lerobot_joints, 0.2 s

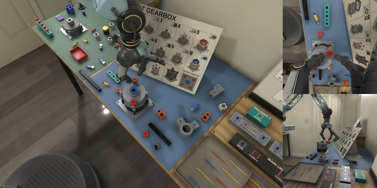R joints 0 40 -27 104 25 42 -27, 679 -228 140, 0 -1 -100, 97 -22 0, 30, tips 0 -28 176, 30 125 157, 0 25 178, -30 125 157. Torso joints 535. Camera 333 -525 746, 41 31 -86, 58 -81 -2
{"j1.pos": 0.0, "j2.pos": 40.0, "j3.pos": -26.9, "j4.pos": 103.7, "j5.pos": 24.8, "j6.pos": 42.2, "j7.pos": -27.2, "grip.pos": 19, "thumb_x.pos": 0.0, "thumb_y.pos": -27.6, "thumb_z.pos": 176.1, "index_x.pos": 30.3, "index_y.pos": 124.5, "index_z.pos": 157.2, "middle_x.pos": 0.0, "middle_y.pos": 25.4, "middle_z.pos": 178.2, "ring_x.pos": -30.3, "ring_y.pos": 124.7, "ring_z.pos": 156.7, "t1.pos": 535.4}

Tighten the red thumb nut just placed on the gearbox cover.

{"j1.pos": 0.0, "j2.pos": 39.9, "j3.pos": -26.8, "j4.pos": 103.9, "j5.pos": 24.9, "j6.pos": 42.1, "j7.pos": -27.1, "grip.pos": 19, "thumb_x.pos": 0.0, "thumb_y.pos": -27.5, "thumb_z.pos": 176.2, "index_x.pos": 30.3, "index_y.pos": 124.6, "index_z.pos": 157.4, "middle_x.pos": 0.0, "middle_y.pos": 25.3, "middle_z.pos": 178.2, "ring_x.pos": -30.3, "ring_y.pos": 124.4, "ring_z.pos": 157.0, "t1.pos": 535.5}
